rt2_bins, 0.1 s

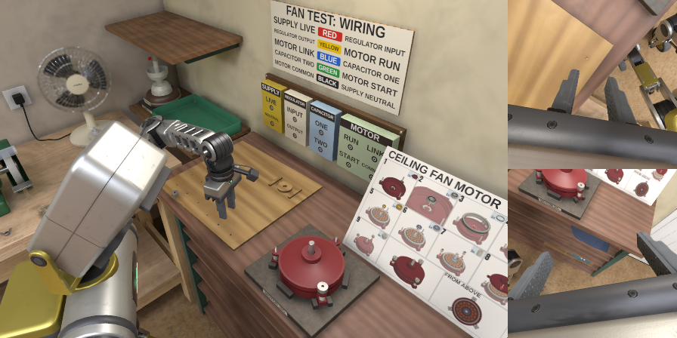R 269 -259 263, 66 47 -59, 74 -52 42, 110. L 331 253 124, 0 0 -100, -66 -75 0, 35. Base. Camera 267 -515 831, 15 78 -60, 97 -24 -7

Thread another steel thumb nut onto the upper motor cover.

0 128 128 128 128 128 128 0 122 138 128 127 127 143 174 128 128 128
